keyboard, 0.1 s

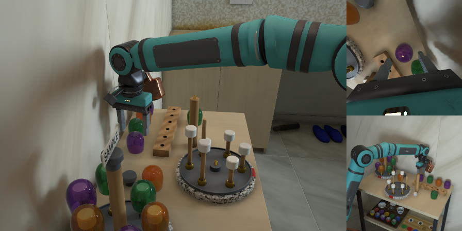R -119 458 762, 0 100 0, -93 0 36, 71. Camera 1316, 0 47 88, 100 0 0

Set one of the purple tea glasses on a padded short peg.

> f10
